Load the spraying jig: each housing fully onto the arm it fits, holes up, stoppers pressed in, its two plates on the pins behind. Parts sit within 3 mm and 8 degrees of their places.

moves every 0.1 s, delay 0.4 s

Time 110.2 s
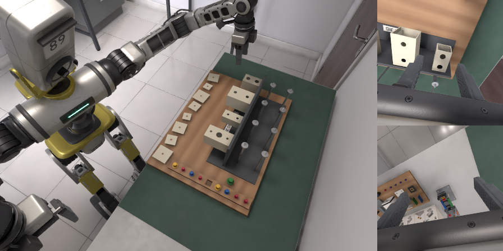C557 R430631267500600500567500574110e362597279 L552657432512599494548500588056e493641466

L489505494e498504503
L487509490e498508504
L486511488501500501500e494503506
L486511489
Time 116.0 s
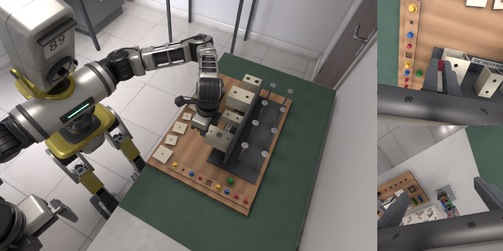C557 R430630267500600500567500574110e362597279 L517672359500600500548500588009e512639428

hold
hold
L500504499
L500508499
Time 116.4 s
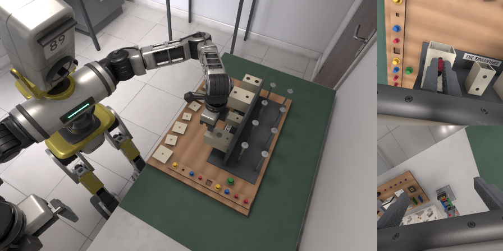C557 R430631267500600500567500574110e362597279 L521676363500600500548500588009e512641432

L500511500
L500513500
L500521500
L500529500
L501518500
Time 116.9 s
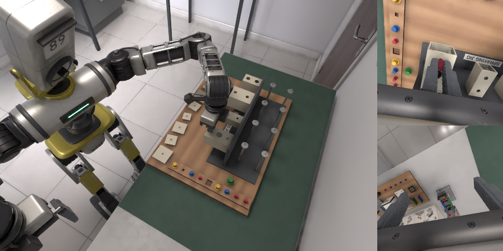C557 R430631267500600500567500574110e362597279 L521678363500600500548500588009e512643432

L501504500502501502500
L501501500
hold
hold
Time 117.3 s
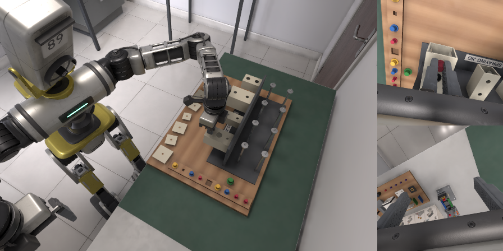C557 R429630267501600500567500574110e362596279 L521680363502600498547500588009e512643433

hold
L501501499500500500515
hold
hold
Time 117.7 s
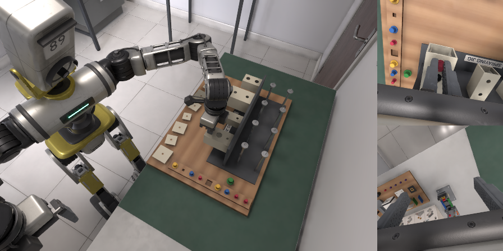C557 R430631267500600500567500574110e362597279 L521680363500600500548500588009e512643432

L500499500
hold
hold
L500498500
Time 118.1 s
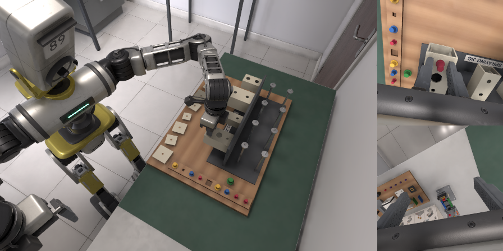C557 R430631267500600500567500574110e362597279 L521680363500600500548500588024e512643432

L500490500
L499482498e500490496
L495480486
L492485473
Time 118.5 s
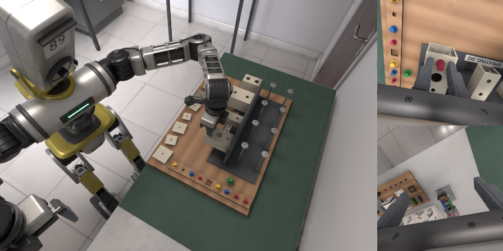C557 R430630267500600500567500574110e362597279 L521680363500600500548500588024e512643432

L489502464
L489519462
L490533465
L491540470
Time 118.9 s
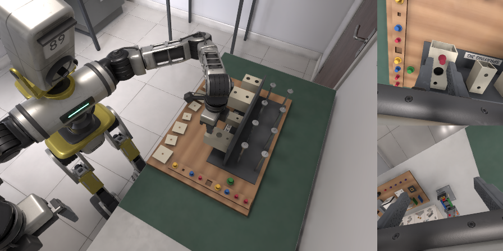C557 R430630267500600500567500574110e362596279 L520673359501600500548500588024e513639426

L492543473
L492542475e500515481
L493539478e500513482
L495534482e499511484
